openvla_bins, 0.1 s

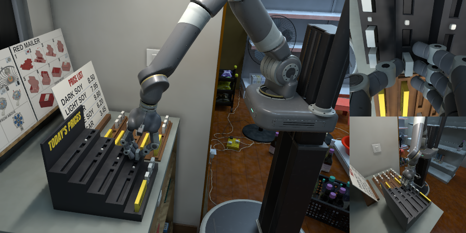R -132 123 1050, -23 85 47, -96 -27 2, 12, tips 0 -18 176, 30 15 177, 0 18 178, -30 17 178. Base. Camera 1541, 4 -89 -46

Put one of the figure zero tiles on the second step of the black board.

128 128 128 128 128 128 28 128 126 128 128 129 128 128 128 128 128 128 128 128 128 128
